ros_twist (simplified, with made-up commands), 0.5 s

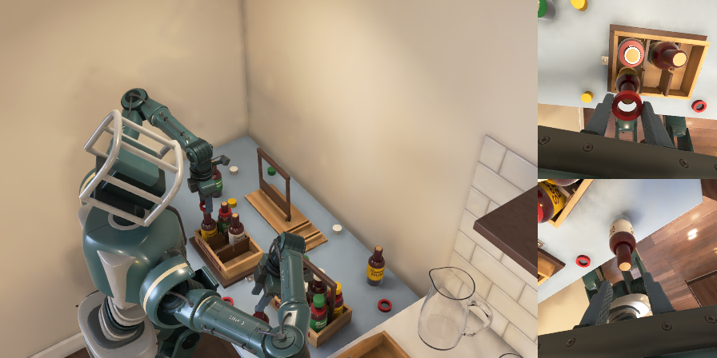R 249 -242 187, -38 16 -91, -38 -93 0, 45. L 309 156 189, 0 0 -100, -13 -99 0, 40. Base. Camera -226 -1058 1440, 40 63 -66, 84 -55 -2

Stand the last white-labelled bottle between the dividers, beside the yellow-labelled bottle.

right_twist: {linear: {x: -0.001, y: 0.000, z: -0.035}, angular: {x: 0.00, y: 0.00, z: 0.00}}
right_gripper: {position: 0.045}
left_twist: {linear: {x: -0.001, y: 0.001, z: -0.019}, angular: {x: 0.00, y: 0.00, z: 0.00}}
left_gripper: {position: 0.033}
cmd_vel: {linear: {x: 0.000, y: 0.000}, angular: {z: 0.000}}
